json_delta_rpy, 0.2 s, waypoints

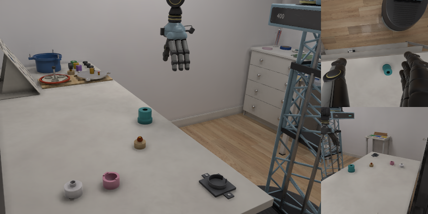R 451 -391 238, 0 0 -100, 0 100 0, 152, tips 0 -92 176, 30 90 178, 0 90 178, -30 90 178. Base. Camera 975 795 539, -34 -86 -38, -93 36 3

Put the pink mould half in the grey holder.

{"arm": {"position": {"x": -0.2, "y": 0.2, "z": -0.2}}, "base": {"forward": 10.7, "left": 0.0, "turn_left": 0.0}}
